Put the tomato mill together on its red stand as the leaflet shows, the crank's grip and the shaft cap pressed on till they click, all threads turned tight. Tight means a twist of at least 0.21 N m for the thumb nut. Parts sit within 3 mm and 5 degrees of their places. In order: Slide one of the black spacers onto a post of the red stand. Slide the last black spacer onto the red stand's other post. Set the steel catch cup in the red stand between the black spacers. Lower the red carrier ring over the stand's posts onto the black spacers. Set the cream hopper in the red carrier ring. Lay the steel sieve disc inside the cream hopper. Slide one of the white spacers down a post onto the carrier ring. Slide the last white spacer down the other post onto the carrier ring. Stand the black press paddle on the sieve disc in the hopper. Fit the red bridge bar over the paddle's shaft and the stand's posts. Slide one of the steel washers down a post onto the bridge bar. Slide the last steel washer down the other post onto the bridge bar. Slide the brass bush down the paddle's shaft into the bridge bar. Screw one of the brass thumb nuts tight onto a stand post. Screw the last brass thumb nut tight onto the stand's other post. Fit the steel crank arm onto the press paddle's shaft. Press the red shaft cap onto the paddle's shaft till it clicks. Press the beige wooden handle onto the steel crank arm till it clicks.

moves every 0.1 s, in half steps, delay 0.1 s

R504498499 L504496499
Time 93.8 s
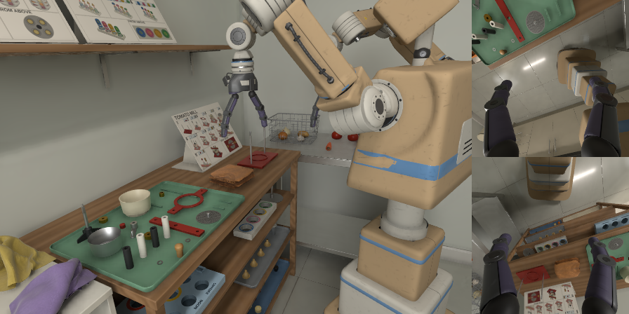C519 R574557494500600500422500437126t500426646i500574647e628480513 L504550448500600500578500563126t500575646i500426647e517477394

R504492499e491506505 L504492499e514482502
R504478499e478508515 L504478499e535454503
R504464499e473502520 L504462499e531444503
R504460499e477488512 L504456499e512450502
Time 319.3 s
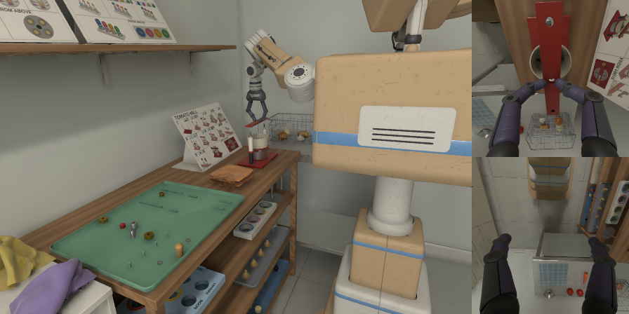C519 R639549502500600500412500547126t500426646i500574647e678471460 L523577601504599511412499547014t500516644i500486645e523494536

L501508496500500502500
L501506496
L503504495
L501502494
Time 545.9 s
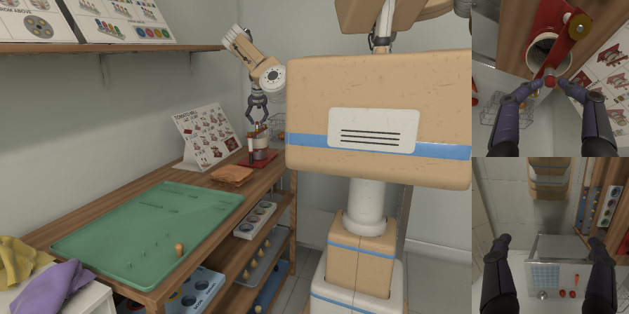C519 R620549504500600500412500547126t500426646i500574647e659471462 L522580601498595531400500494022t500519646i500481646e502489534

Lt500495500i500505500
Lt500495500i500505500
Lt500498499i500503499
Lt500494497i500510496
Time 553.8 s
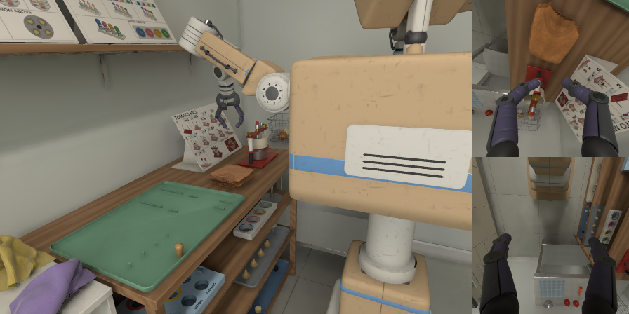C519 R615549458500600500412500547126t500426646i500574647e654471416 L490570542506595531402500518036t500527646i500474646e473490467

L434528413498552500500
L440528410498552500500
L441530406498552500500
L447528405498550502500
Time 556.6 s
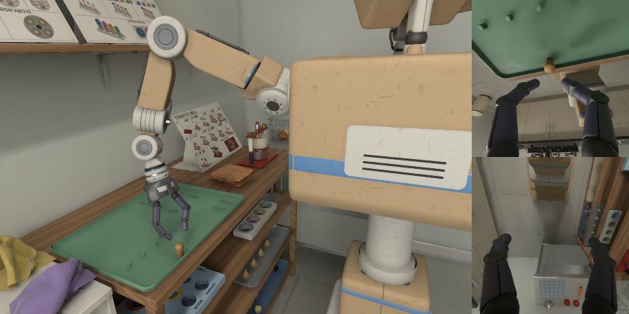C519 R615549458500600500412500547126t500426646i500574647e654472416 L455611416524595480563500578036t500527646i500474646e462490434

hold
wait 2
L502498500
hold
L502498498
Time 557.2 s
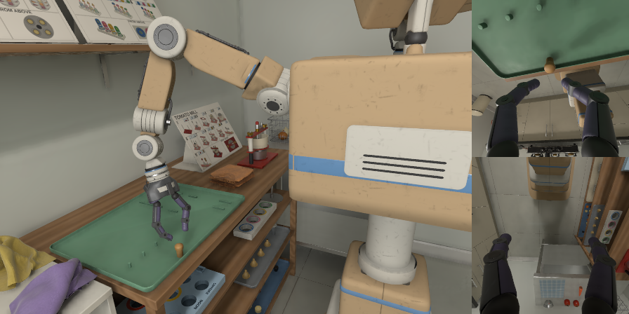C519 R615549458500600500412500547126t500426646i500574647e654472416 L455611416524595480563500578036t500527646i500474646e462490434

hold
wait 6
L501512496500492500500
L499528496502486500500
L499540496502486500500e481540481
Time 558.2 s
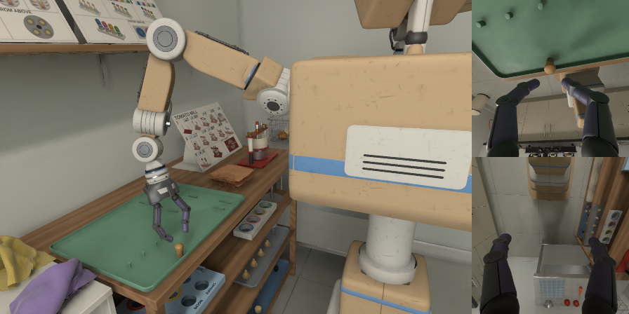C519 R615549458500600500412500547126t500426646i500574647e654472416 L455613415525595481560500580036t500527646i500474646e461491434

L502542498500490500500
L502534498500494502500
L500522498
hold
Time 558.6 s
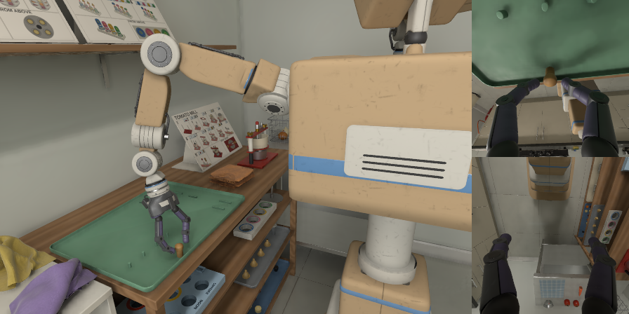C519 R615549458500600500412500547126t500426646i500574647e654472416 L455621415526595483555500584036t500527646i500474646e458499431

L502500498
hold
hold
Lt500495500i500505500
hold
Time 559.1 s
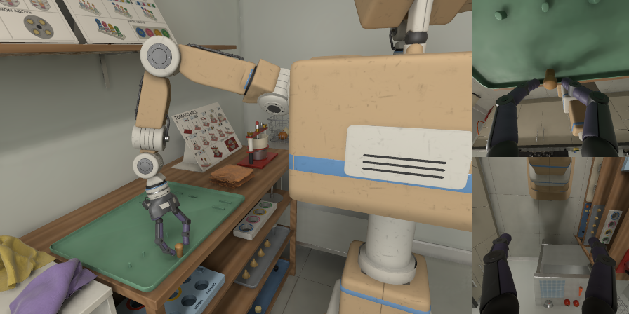C519 R615549458500600500412500547126t500426646i500574647e654472416 L455622415526595483555500584036t500527646i500474646e457500431

Lt500495500i500505500
Lt500495500i500505500
Lt500495500i500505500
Lt500495500i500505500
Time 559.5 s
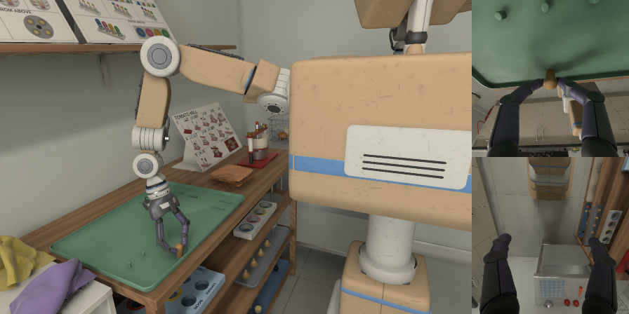C519 R615549458500600500412500547126t500426646i500574647e654472416 L455622415526595483555500584022t500520646i500481647e457500431

Lt500499500i500501500
Lt500492496i500513495
Lt500484493i500524489
Lt500479490i500531484
hold
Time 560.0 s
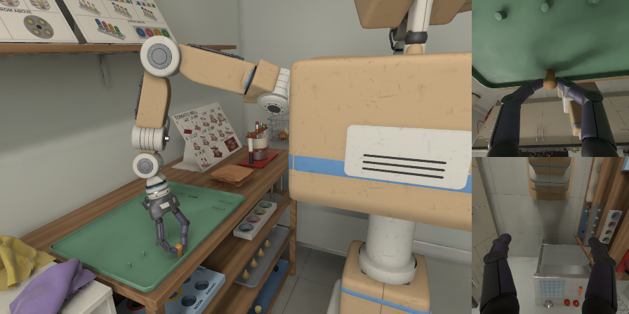C519 R615549458500600500412500547126t500426646i500574647e654472416 L455622415526595483555500584018t500517645i500483646e457500431

Lt500479491
hold
hold
L502484498
L502470498
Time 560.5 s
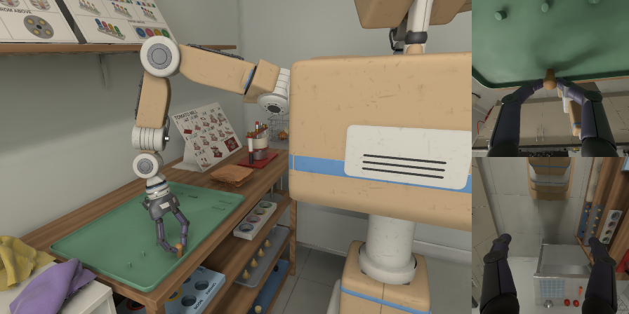C519 R615549458500600500412500547126t500426646i500574647e654472416 L455622415526595483555500584017t500516645i500483646e457500431

L502454498
L502446498
L502452498
L502466498
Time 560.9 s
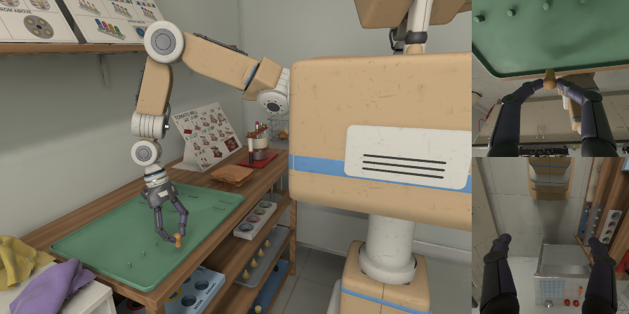C519 R615549458500600500412500547126t500426646i500574647e654472416 L455612415525595483555500583017t500516645i500483646e460493431

L500482498
hold
hold
hold
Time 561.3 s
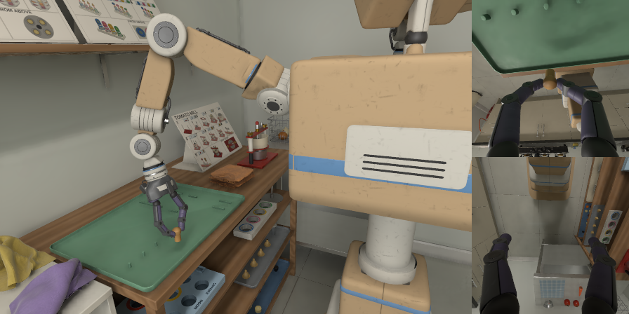C519 R615549458500600500412500547126t500426646i500574647e654472416 L455609415526595483555500584017t500516645i500483646e462489432

hold
B503500500
B510501500
B518502500
B525503500
